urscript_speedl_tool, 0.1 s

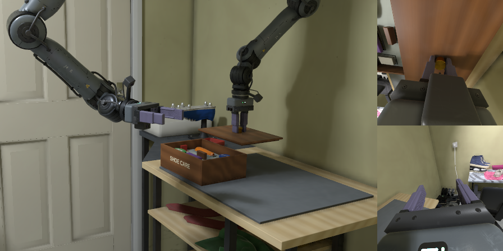R -46 226 1252, 82 0 -57, -57 0 -82, 76. L 203 367 1791, 0 100 0, 85 0 52, 27. Base. Camera 528, 0 20 98, 100 -2 0

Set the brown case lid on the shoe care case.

speedl(in_tool([0.000, 0.000, 0.000, 0.00, 0.00, 0.00]), a=5) # right
rq_move(49) # right
speedl(in_tool([0.024, -0.235, 0.000, -0.02, -0.01, -0.03]), a=5) # left
rq_move(218) # left
set_base([0.000, 0.000, 0.00])
